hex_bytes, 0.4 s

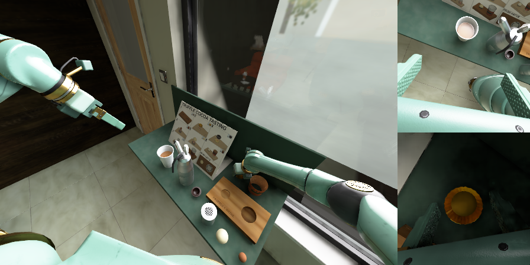R 230 657 394, -1 96 29, 100 0 4, 68. L -289 253 351, 26 90 36, 81 0 -58, 110. Base. Head 15 42. Camera 679, 0 67 75, 100 0 0

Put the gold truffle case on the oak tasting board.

7F67FA8108087F37FE609800800800800800800000800800800800800
